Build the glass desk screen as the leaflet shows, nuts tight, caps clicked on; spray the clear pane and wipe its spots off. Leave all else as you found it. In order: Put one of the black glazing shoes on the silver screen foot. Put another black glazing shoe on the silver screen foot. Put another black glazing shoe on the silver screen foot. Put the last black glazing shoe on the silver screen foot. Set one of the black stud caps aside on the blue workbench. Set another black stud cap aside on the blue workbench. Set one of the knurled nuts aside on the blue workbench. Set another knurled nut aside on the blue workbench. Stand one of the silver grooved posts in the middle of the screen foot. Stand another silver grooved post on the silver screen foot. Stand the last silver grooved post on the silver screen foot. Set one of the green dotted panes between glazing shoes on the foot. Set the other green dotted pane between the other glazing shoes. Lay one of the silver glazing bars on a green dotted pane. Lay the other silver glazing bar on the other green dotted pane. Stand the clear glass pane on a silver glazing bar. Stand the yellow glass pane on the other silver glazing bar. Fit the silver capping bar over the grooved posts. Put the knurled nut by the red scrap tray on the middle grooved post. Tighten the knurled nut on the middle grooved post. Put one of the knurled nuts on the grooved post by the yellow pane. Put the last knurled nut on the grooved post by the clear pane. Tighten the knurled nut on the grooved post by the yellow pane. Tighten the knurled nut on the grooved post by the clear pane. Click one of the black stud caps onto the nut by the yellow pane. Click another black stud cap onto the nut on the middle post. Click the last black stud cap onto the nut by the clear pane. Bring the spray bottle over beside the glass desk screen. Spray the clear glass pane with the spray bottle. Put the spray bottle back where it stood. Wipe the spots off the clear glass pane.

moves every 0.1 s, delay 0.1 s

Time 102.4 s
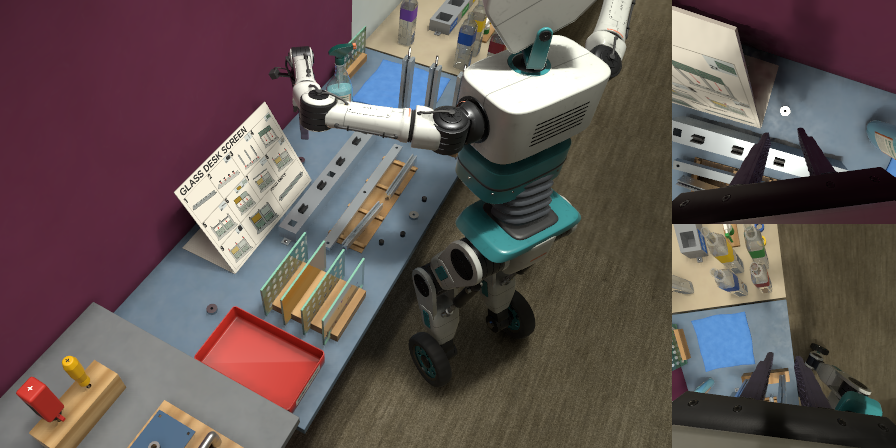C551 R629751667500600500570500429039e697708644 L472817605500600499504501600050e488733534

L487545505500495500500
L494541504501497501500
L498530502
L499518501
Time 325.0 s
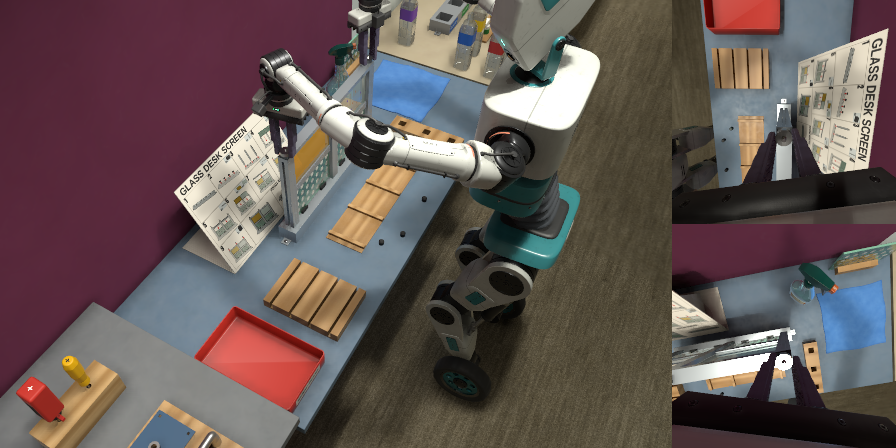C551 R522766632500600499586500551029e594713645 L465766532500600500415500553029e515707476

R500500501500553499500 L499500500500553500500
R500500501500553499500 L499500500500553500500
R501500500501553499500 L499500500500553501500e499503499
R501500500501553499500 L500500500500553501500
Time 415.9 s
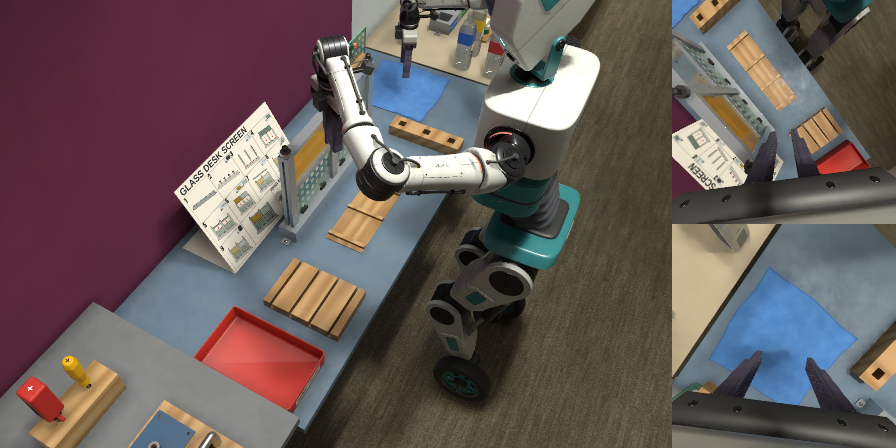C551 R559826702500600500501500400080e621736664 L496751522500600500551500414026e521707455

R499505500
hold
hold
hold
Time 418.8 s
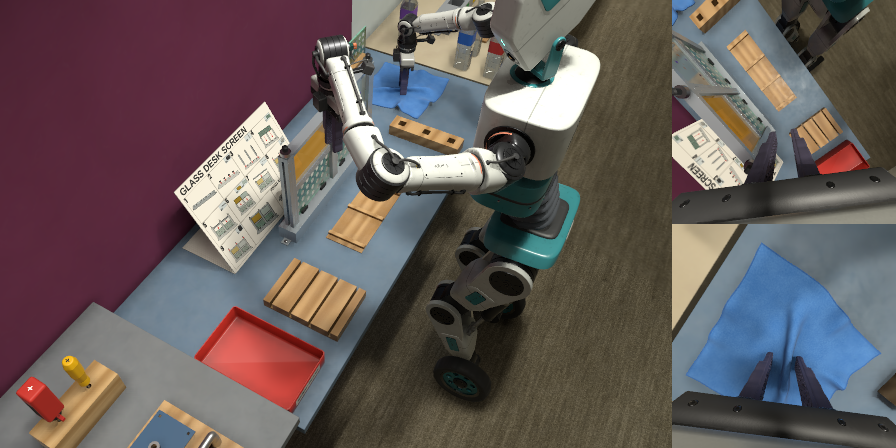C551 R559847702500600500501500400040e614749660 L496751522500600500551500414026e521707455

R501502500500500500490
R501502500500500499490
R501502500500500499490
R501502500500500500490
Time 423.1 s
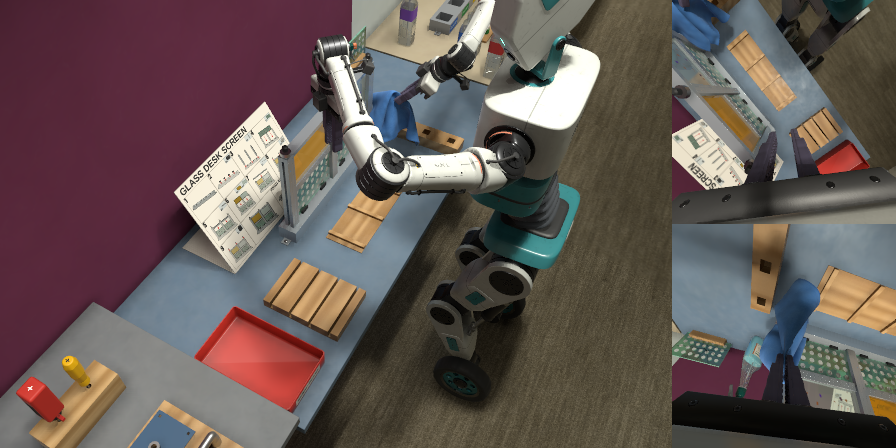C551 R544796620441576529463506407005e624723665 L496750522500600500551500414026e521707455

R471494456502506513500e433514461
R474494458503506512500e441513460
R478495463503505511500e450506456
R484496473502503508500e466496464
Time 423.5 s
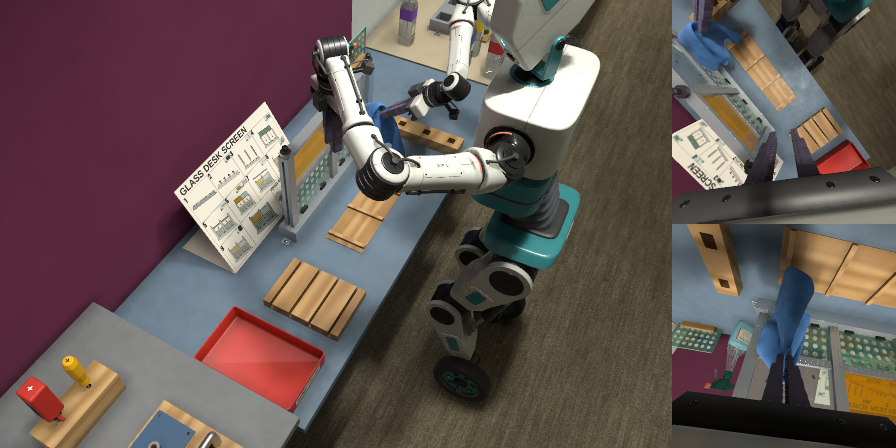C551 R532793601431562537453502411005e595728649 L496750522500600500551500414026e521707455

R490497484501502505500e480489476
R495499493e491491488
hold
hold
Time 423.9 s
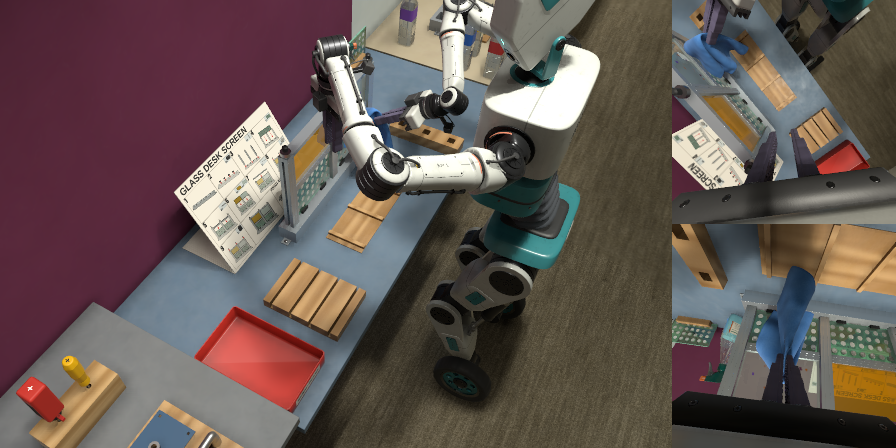C551 R528792595428557540451500413005e585726638 L496750522500600500551500414026e521707455

hold
hold
R500497506
R498494514
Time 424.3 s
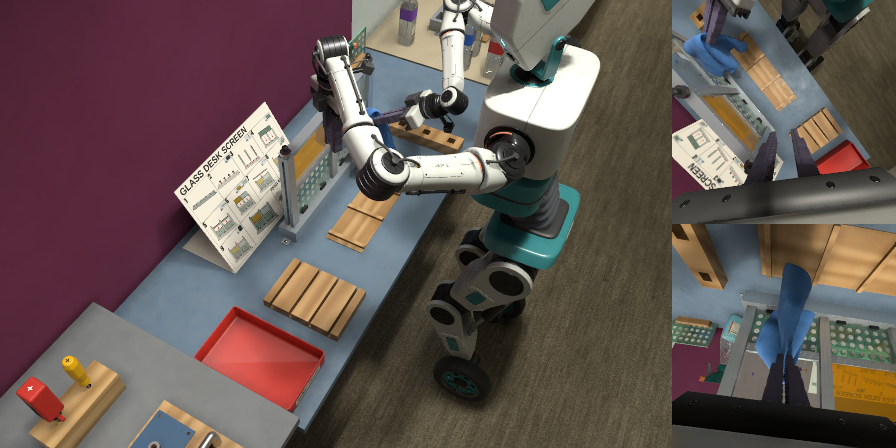C551 R528792596429557540451500413005e585726638 L496751522500600500551500414026e521707455

R497490525
R495486536
R494483542e535483529
R493483542e536484526
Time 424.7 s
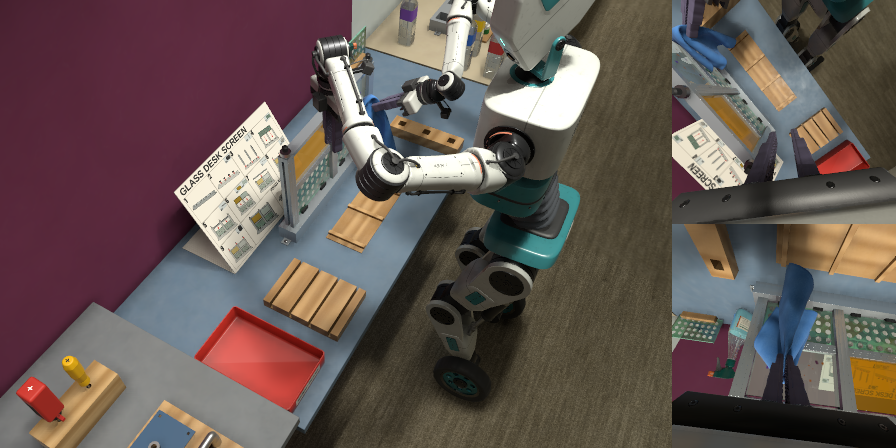C551 R526787608429557540451500413005e593722646 L496751522500600500551500414026e521707455

R490488533500501500500e527491519
R486494522e514498510
R486497513e504499502
R489499508e500499499
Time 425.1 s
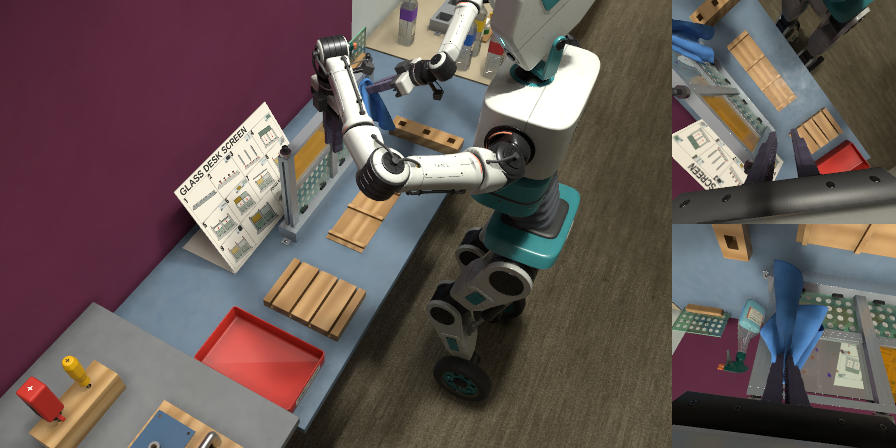C551 R522783621429558540451500413005e605717654 L496751522500600500551500414026e521707455

R493499505
hold
hold
hold
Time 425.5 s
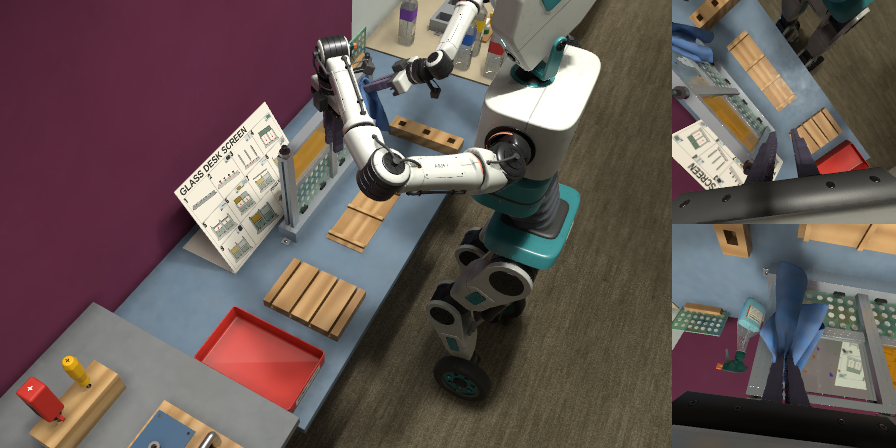C551 R521783621429558540451500413005e605717655 L497750522500600500551500414026e521707455

hold
R492499498
R489499490
R482499477
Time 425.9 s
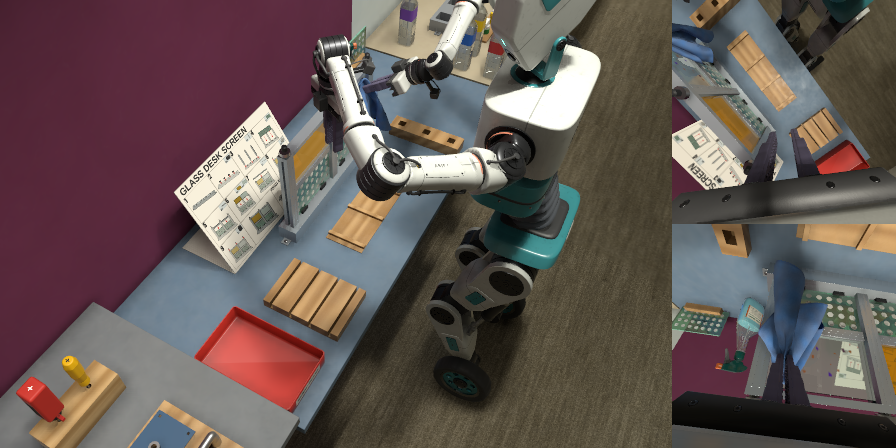C551 R520783620429558540451500413005e604717654 L497750522500600500551500414026e521707455

R476500466e466502473
R471500459e462502466
R469499456e463505462
R469499455e466506459
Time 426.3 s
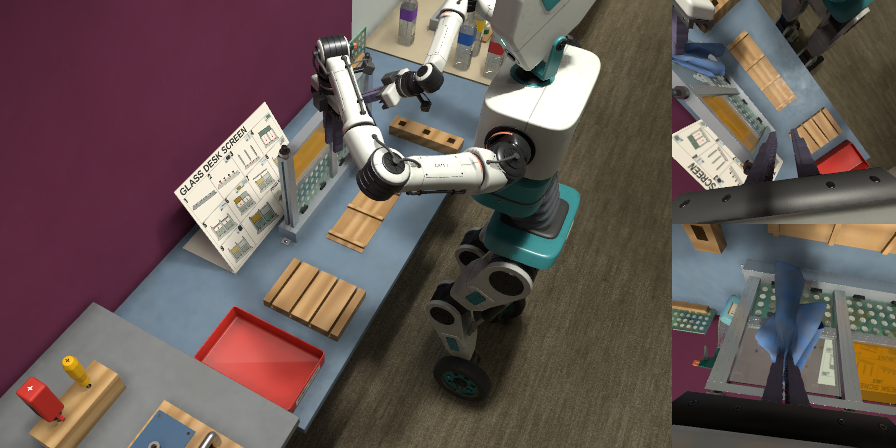C551 R510783602430558541451501413005e587718639 L497750522500600500551500414026e521707455

R472500460e473505463
R489500491
R508501524
R519502545
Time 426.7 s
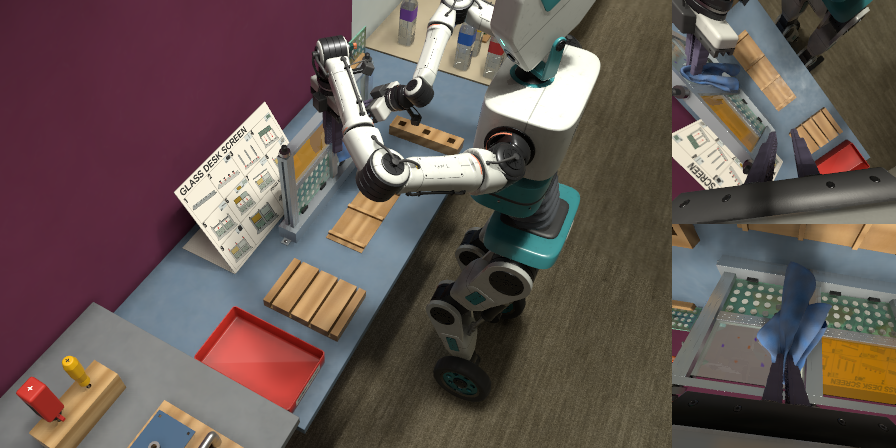C551 R506783596429558540452500413005e583719634 L496751522500600500551500414026e521707455

R523502552e534496540
R523502552e538495538
R520502546e535497531
R506502522
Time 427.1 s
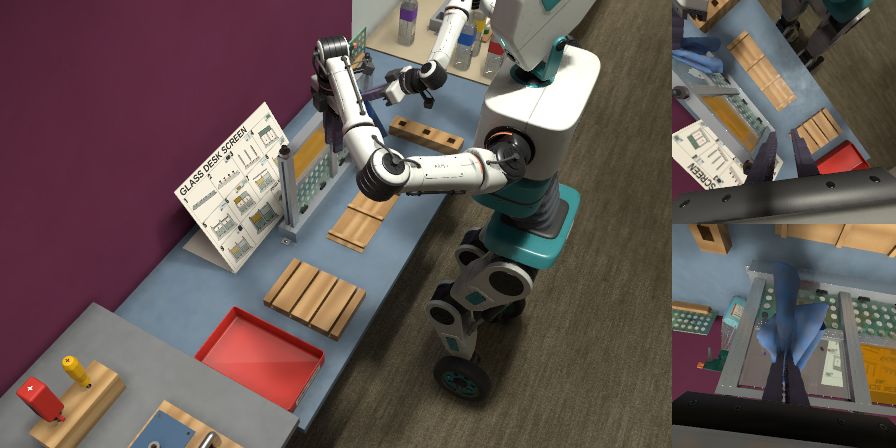C551 R517784615428558539452500412005e599718650 L497750522500600500551500414026e521707455

R490502493
R478503471
R471502459e463506465
R469501455e463506459
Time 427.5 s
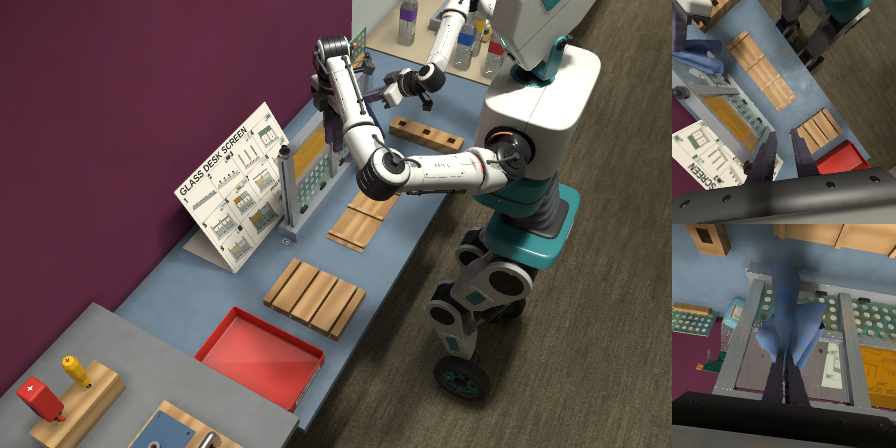C551 R512785605430558540451501413005e589720642 L497750522500600500551500414026e521707455

R471501458e470505462
R482502478e485505480
R496502503e501501502
R510502527
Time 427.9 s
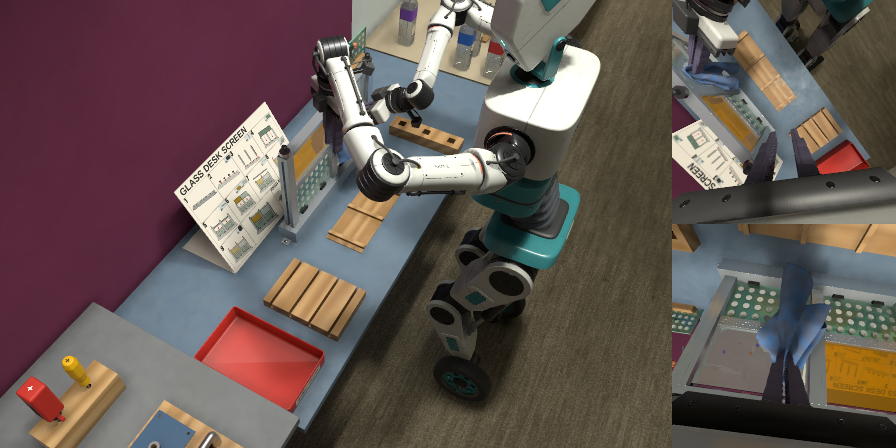C551 R506786594429558540451500413005e582721632 L497751522500600500551500414026e521707455

R519502545
R523502551
R521502549e536495536
R512502532
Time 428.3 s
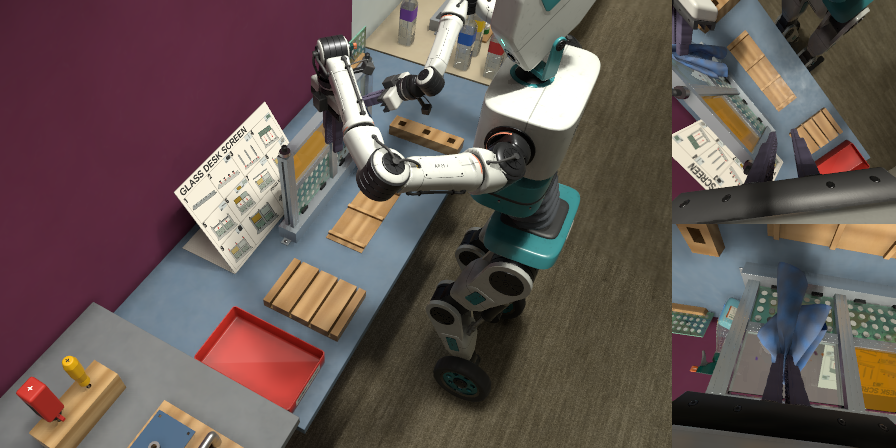C551 R515787610428558539452500412005e592721645 L497750522500600500551500414026e521707455

R502500514
hold
hold
hold
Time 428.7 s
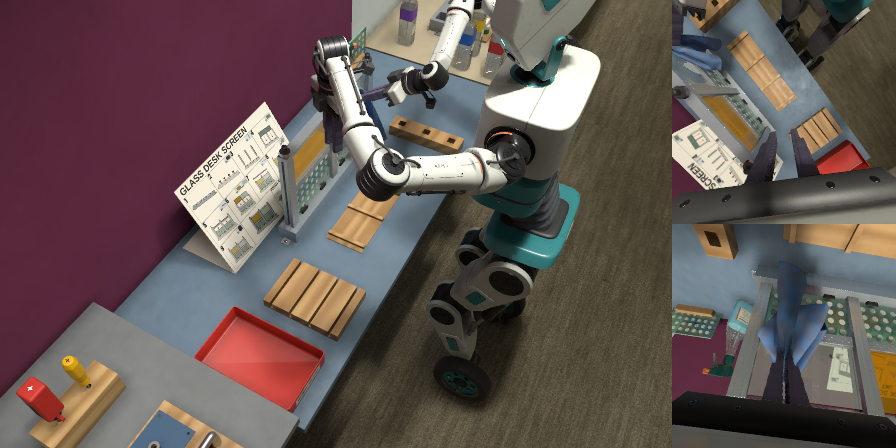C551 R517787615429558540451500413005e598719650 L497750522500600500551500414026e521707455

R498501506
R496502504
R487502487
R476503467
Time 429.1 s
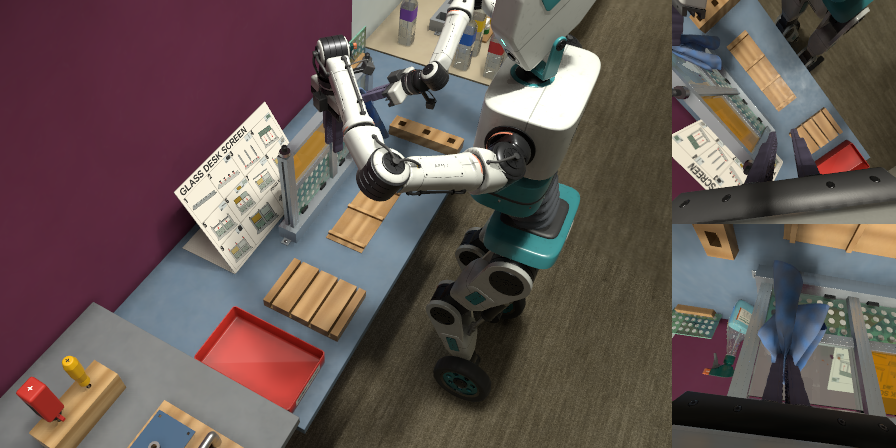C551 R516788613429558540451500413005e595720648 L497750522500600500551500414026e521707455

R469502456e462506461
R469501456e466504459
R476501466
R484502482
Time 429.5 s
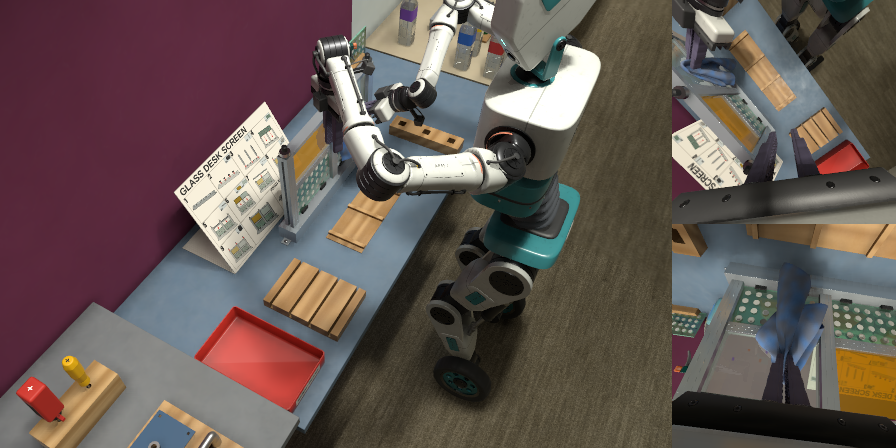C551 R506789595430558541450501413005e581723632 L497750522500600500551500414026e521707455

R500502511
R514502536
R522502550
R523502552e535494538
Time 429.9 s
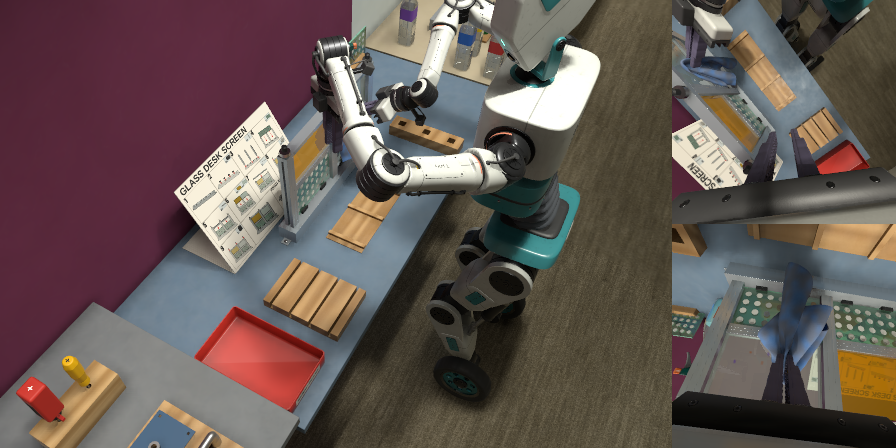C551 R510790602429558539452500412005e585723637 L497750522500600500551500414026e521707455

R520502546e533494531
R513502535e526498523
R496502505e498503499
R480502474e471505475
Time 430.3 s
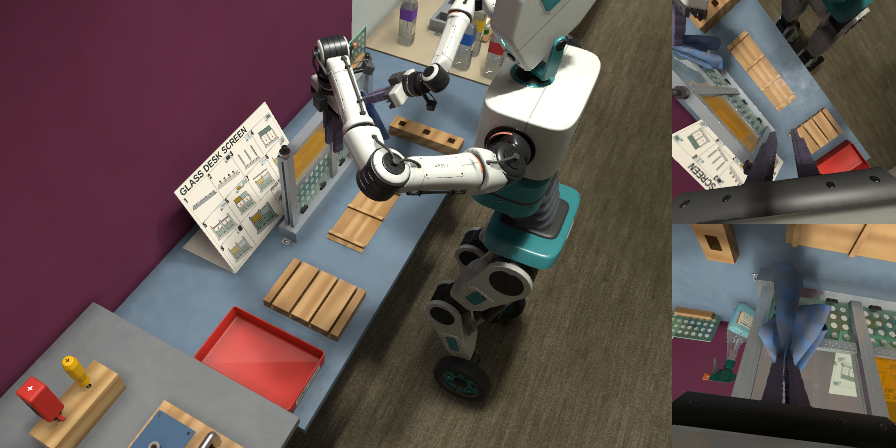C551 R518791616429558540451500413005e597722650 L497750522500600500551500414026e521707455

R470502457e460507462
R468502454e463507459
R469501455
R472501461
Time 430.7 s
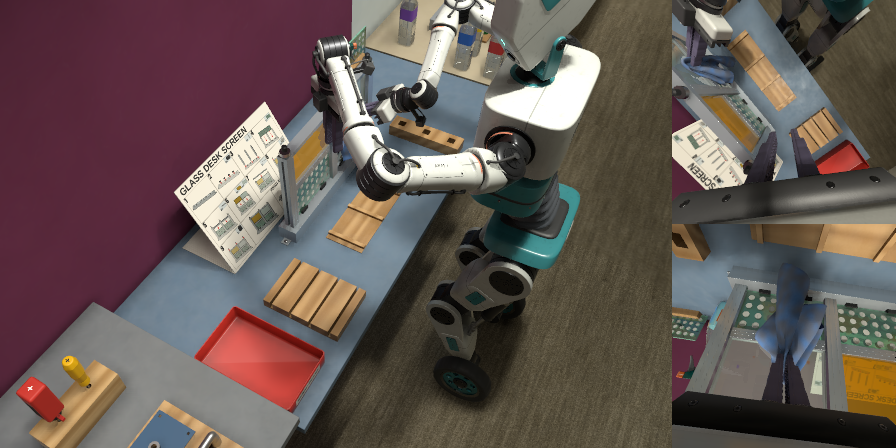C551 R507792596430558541450501413005e582725633 L497750522500600500551500414026e521707455

R490501493
R510502529
R521502550e529493541
R523502553e533492540
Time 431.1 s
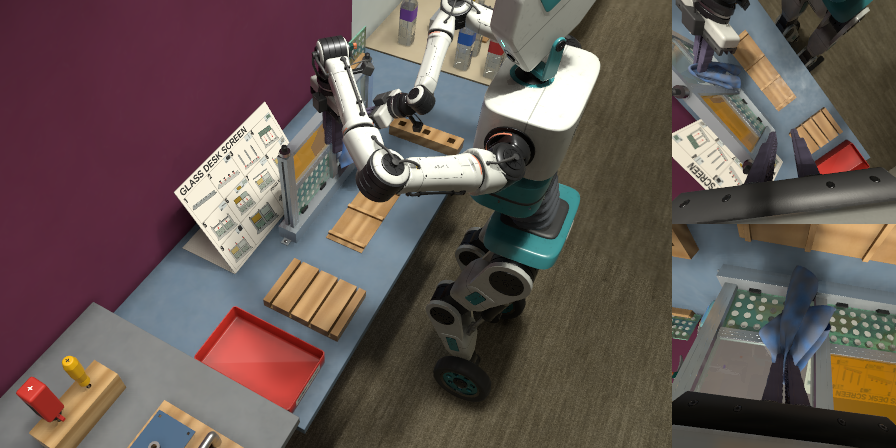C551 R508793599429558539452500412005e582726634 L496750522500600500551500414026e521707455

R523502552e536494538
R520502547e534496531
R505502519
R487502488
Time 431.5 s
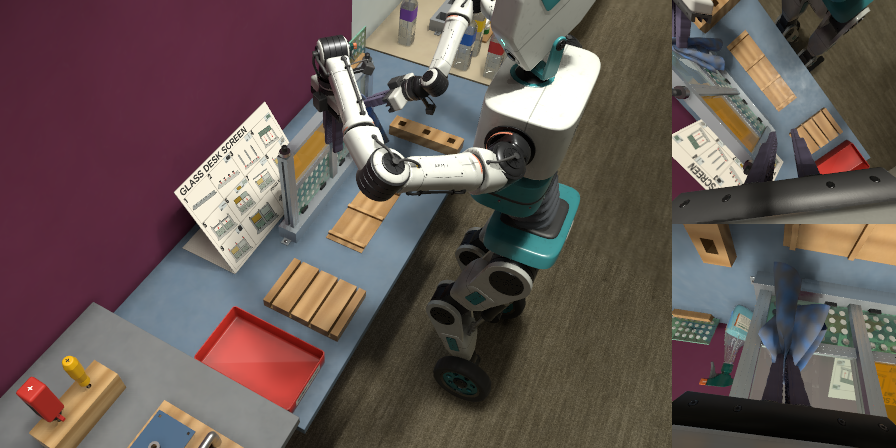C551 R518794617429558539452500413005e597723650 L497751522500600500551500414026e521707455

R475502466
R470501458e464507463
R469501456e466506459
R471501459
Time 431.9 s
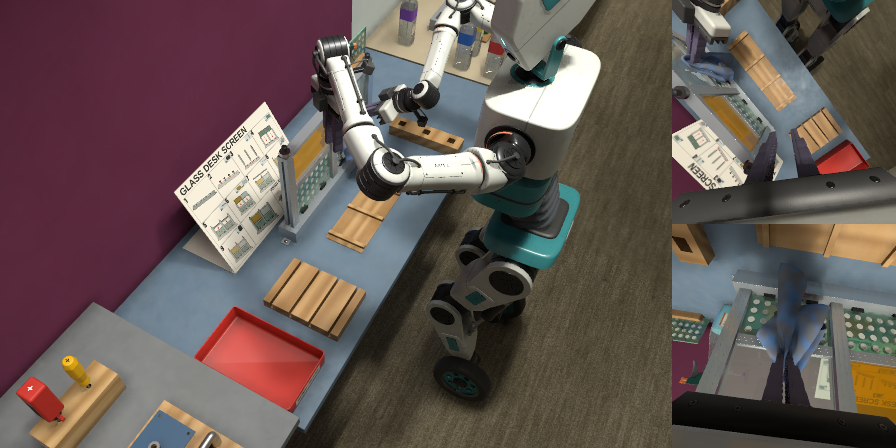C551 R508795599430558541450501413005e583726635 L497750522500600500551500414026e521707455

R483502481
R498501507
R511502531
R519503547e528494538
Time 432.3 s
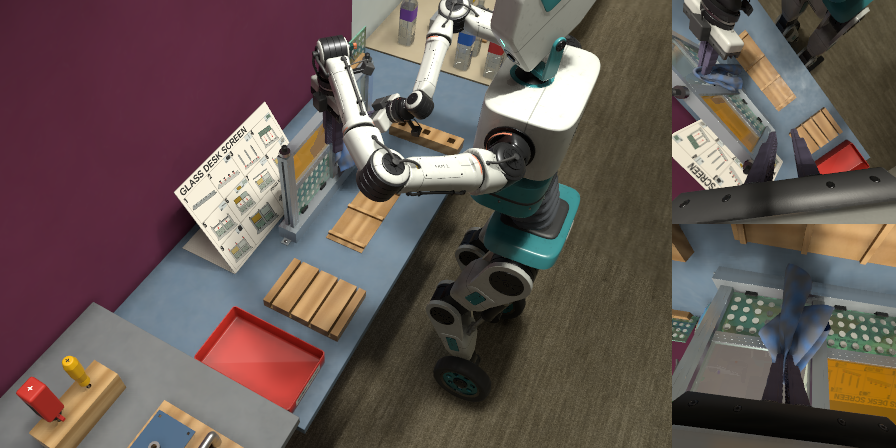C551 R508796598429558539452500413005e583727635 L497750522500600500551500414026e521707455

R523502552e534492540
R521502549e534494535
R511503531e520498519
R499502510
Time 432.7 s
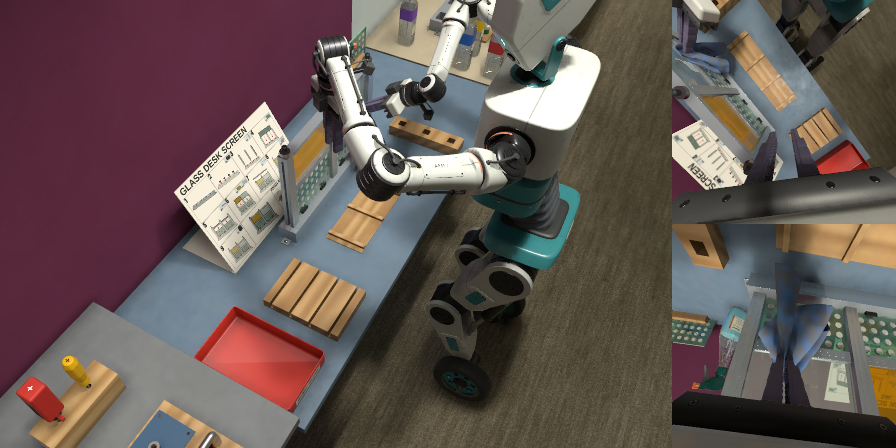C551 R517796615428558539452499412005e596725649 L497750522500600500551500414026e521707455

R485501485
R474500466
R469500456e464507460
R470500455e468506459
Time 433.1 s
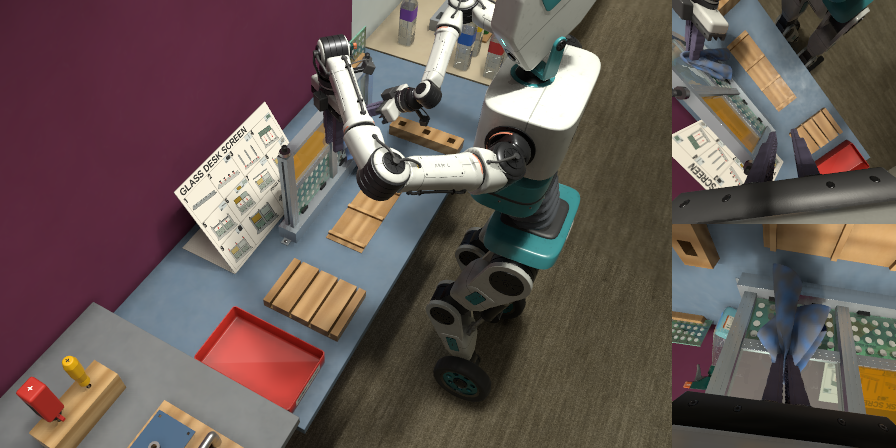C551 R512797605430558540451501413005e589727643 L497750522500600500551500414026e521707455

R479499457e475506463
R493499463
R518496482
R541493502
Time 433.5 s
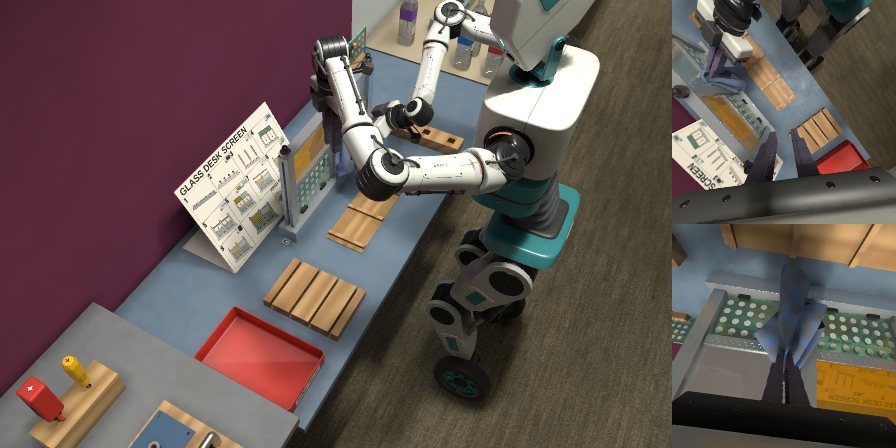C551 R508796588429558541450500413005e578729627 L496751522500600500551500414026e521707455

R547491515
R542492518
R530495514e511492516
R519497509
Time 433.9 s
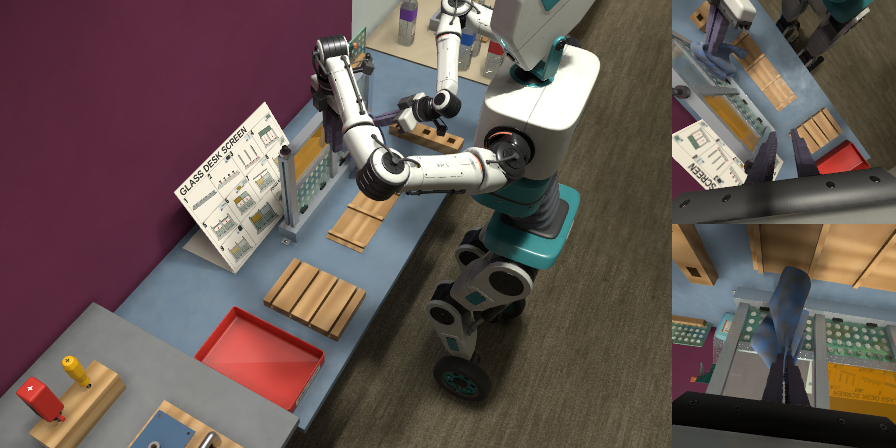C551 R526793594428557540451500413005e584726636 L496750522500600500551500414026e521707455

R509498504
hold
hold
hold
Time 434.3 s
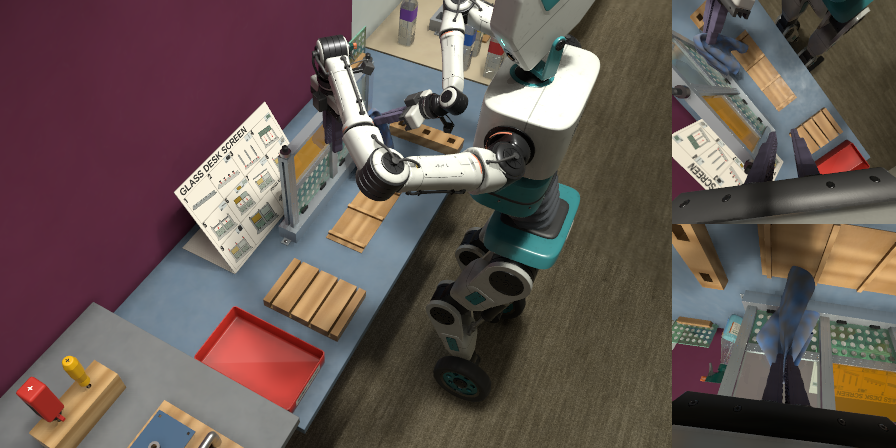C551 R528792595429557541451500413005e584725637 L496751522500600500551500414026e521707455

hold
hold
hold
hold
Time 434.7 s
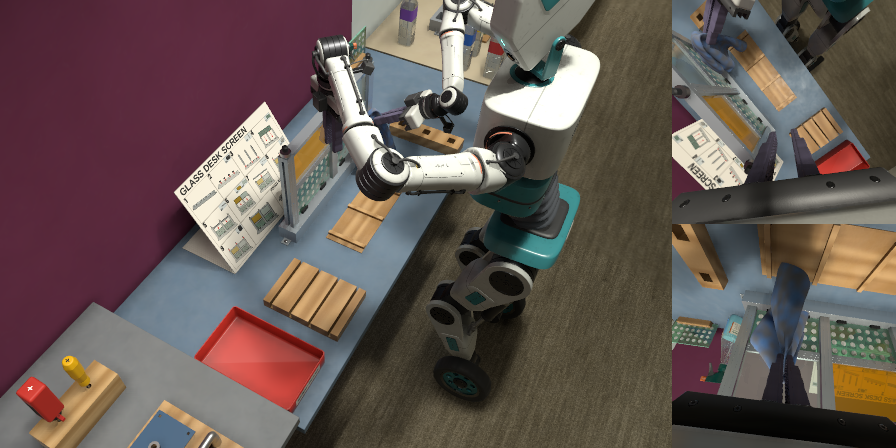C551 R528792595429557541451500413005e584725637 L496751522500600500551500414026e521707455

hold
hold
hold
hold
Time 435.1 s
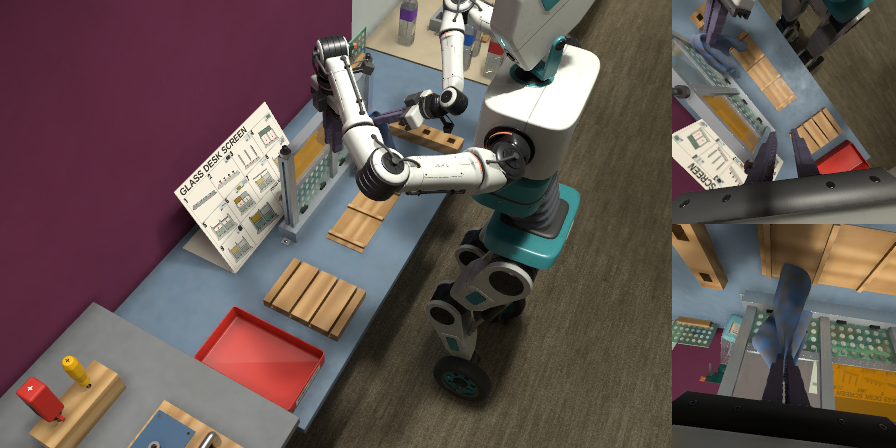C551 R528792595429557540451500413005e584725637 L496751522500600500551500414026e521707455

hold
hold
hold
hold
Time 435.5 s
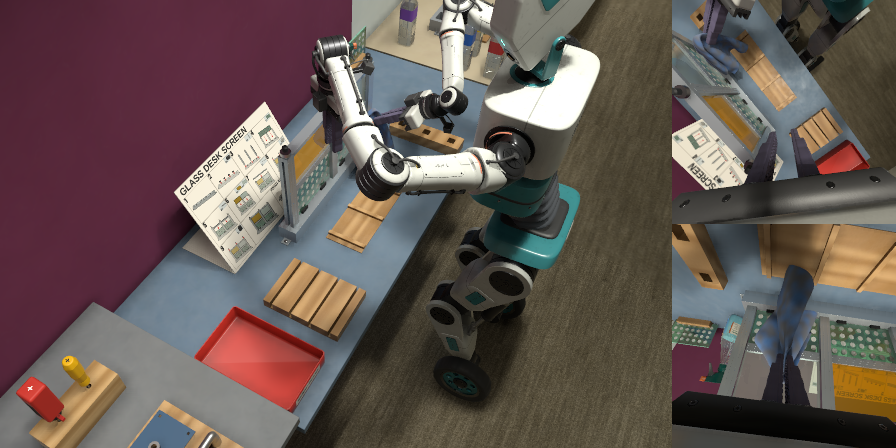C551 R528792595429557540451500413005e584725637 L496751522500600500551500414026e521707455

hold
hold
hold
hold
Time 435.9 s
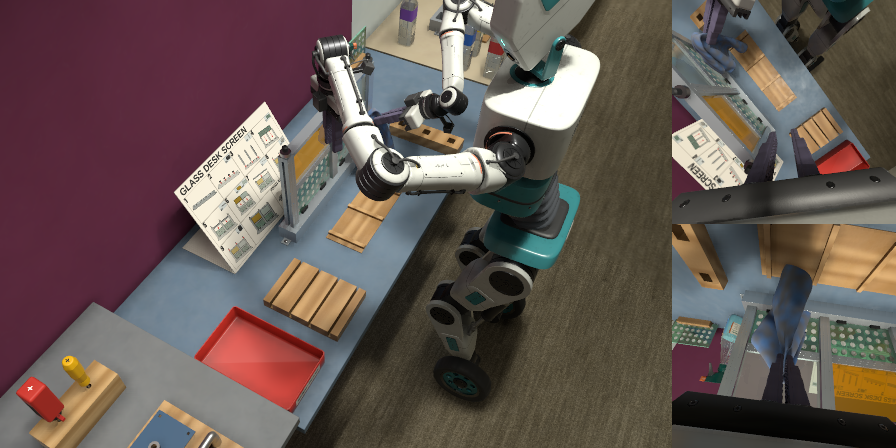C551 R528792595429557541451500413005e584725637 L496751522500600500551500414026e521707455

hold
hold
hold
hold
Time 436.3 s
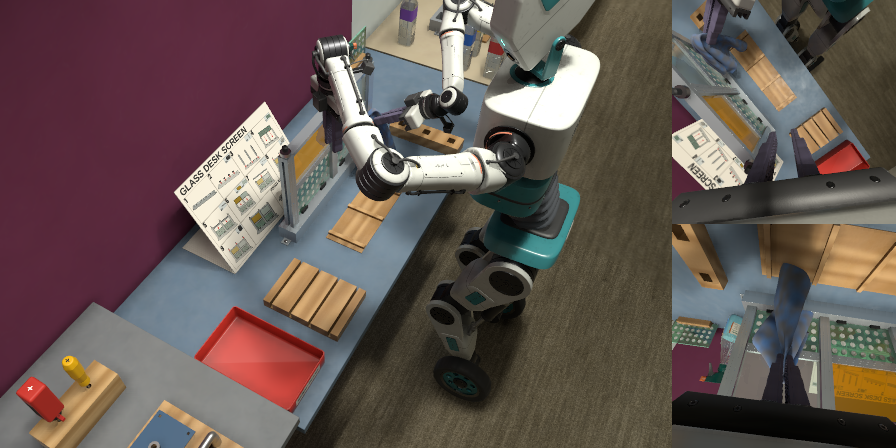C551 R528792595429557540451500413005e584725637 L496751522500600500551500414026e521707455

hold
hold
hold
hold
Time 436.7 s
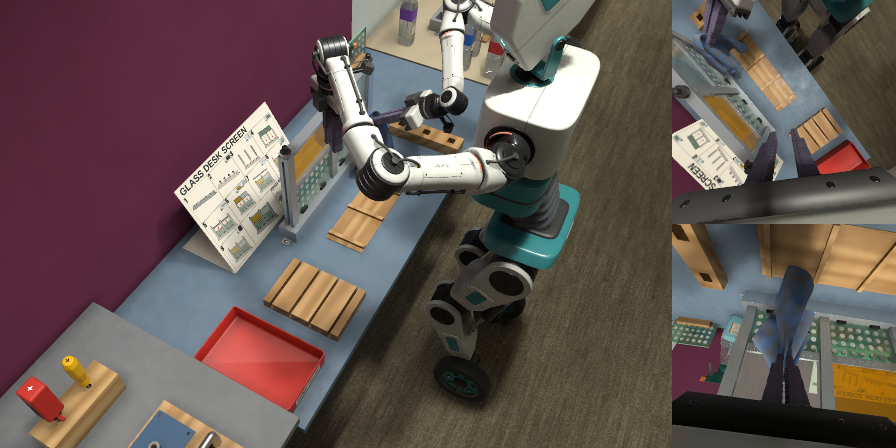C551 R528792595429557541451500413005e584725637 L496751522500600500551500414026e521707455

hold
R500494500
R500486500
R501473500
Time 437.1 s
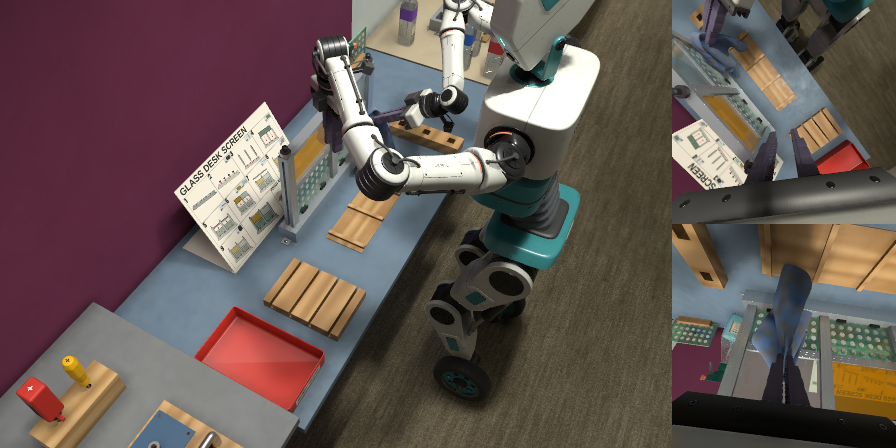C551 R528790595429557540451500413005e585725637 L496751522500600500551500414026e521707455

R501461501
R502454503500500499500e514470509
R504453508500499498500e520470512
R512463520499497495500e535477526
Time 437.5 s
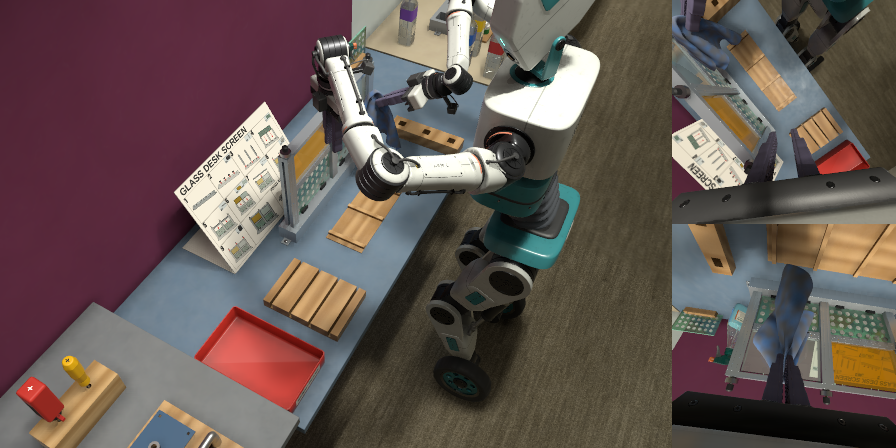C551 R529773596429558540451500413005e589715640 L496751522500600500551500414026e521707455

R520477533498496492500e550487539
R525492541497495490500e559499542
R527505543497494488500e563508539
R527513543497494488500e564515533
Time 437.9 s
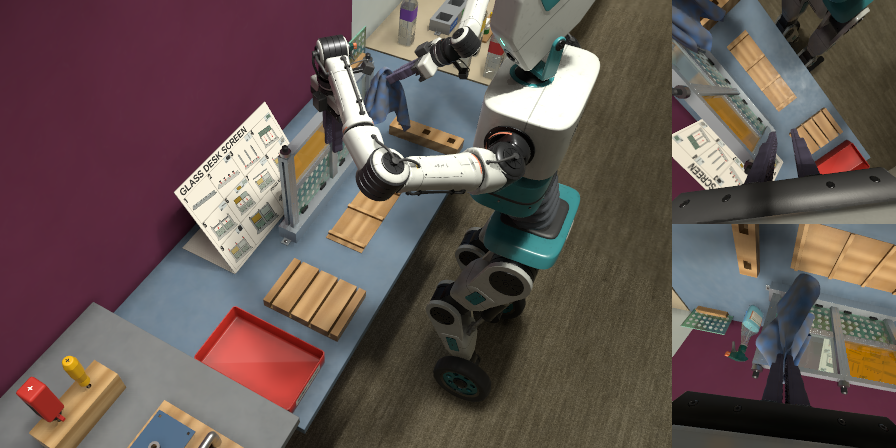C551 R540766613436570532459504409005e616711659 L496750522500600500551500414026e521707455

R527517543497495488500e562518525
R525519544497495488500e559518517
R523519544497494488500
R521518545498494488500
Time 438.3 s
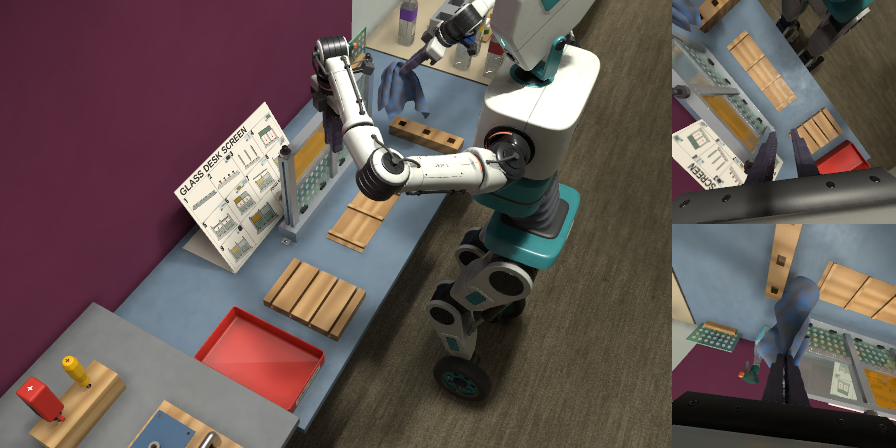C551 R551774632447582523468505406005e642719667 L496751522500600500551500414026e521707455

R518518546498494488500
R515519547497493488500
R513519548497493488500
R510519549498494488500
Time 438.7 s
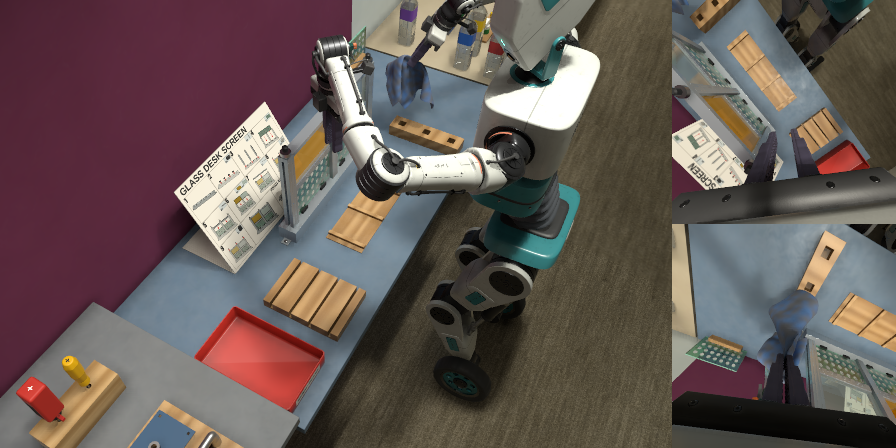C551 R557781650459590515477505403005e653724667 L496751522500600500551500414026e521707455

R508518549498494488500e496499500
R505518549498494488500
R502516549498494489500
R501518549498494489500
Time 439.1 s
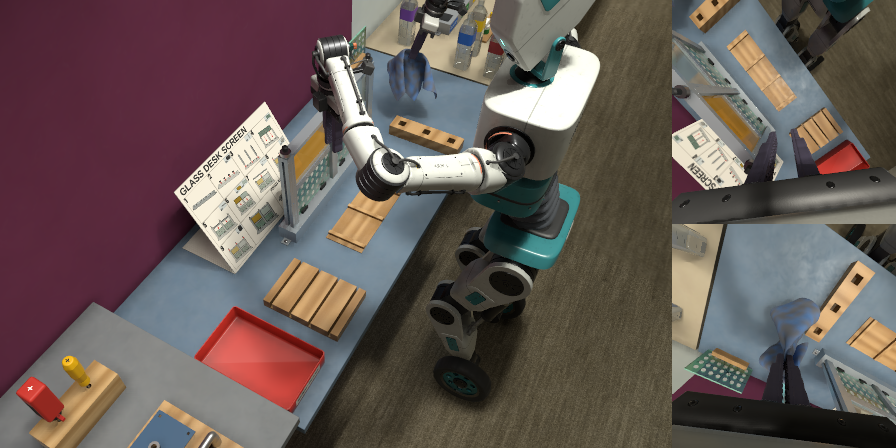C551 R560790674477597506487504401005e651725668 L496751522500600500551500414026e521707455

R500518549499493489500
R499517549499493489500
R499519548499494489500
R499529540499495491500
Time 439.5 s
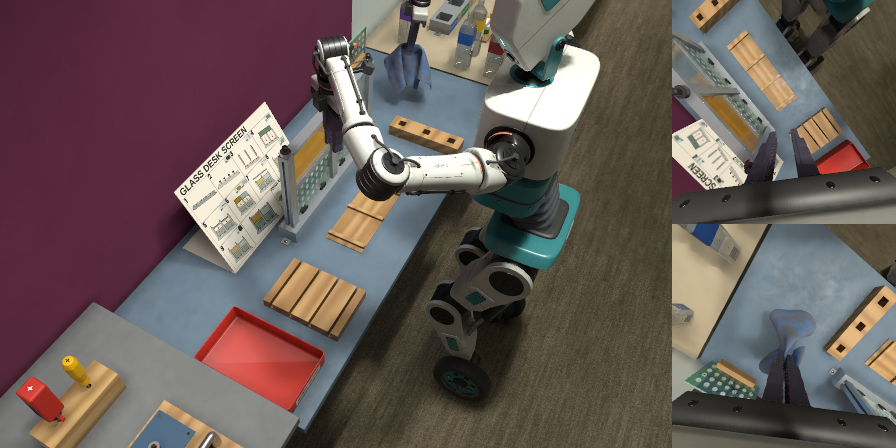C551 R560798695493600501497500400005e634727667 L496750522500600500551500414026e521707455

R499539530500496493500
R499547518501498496500
R499551507
R500553502
